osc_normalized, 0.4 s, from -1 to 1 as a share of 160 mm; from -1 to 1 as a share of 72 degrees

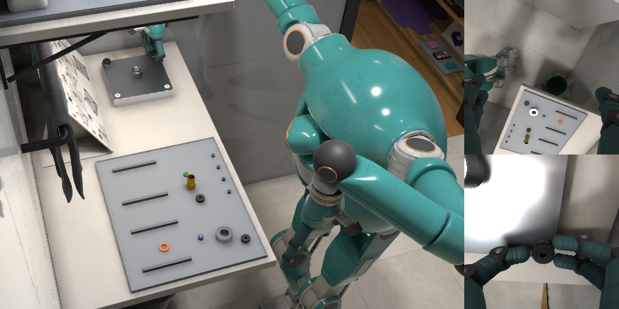R 311 -648 37, 0 0 -100, 3 -100 0, 24, tips 0 -21 130, 12 20 131, -12 20 131. L 339 320 319, -1 0 -100, 96 26 -1, 126, tips 0 75 145, 12 -74 147, -12 -74 147. Base. Camera 849 885 1350, -33 -59 -74, -90 42 6

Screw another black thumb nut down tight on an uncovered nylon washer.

[-0.005, -0.001, -0.002, 0.006, 0.006, 0.687, 0.62, 0.000, 0.000, 0.000, 0.000, 0.000, 0.000, 0.000, 0.000, 0.000, 0.000, 0.000, 0.000, 0.000, 0.000, 0.000, -1.00, 0.000, 0.000, 0.000, 0.000, 0.000, 0.000, 0.000, 0.000, 0.000, 0.000, 0.000, 0.000]
